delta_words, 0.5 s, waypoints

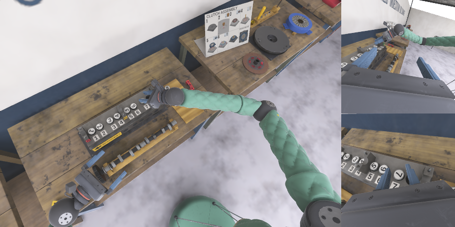R -77 830 453, -73 61 30, 39 1 92, 41. L -166 708 91, 63 7 77, 78 -3 -63, 110. Base. Camera 983, 7 91 40, 100 -8 0

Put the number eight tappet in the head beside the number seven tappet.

R right 56 up 31 away 58 tipnear 4 ccw 1 tipright 11 open 6 L right 0 B500500500
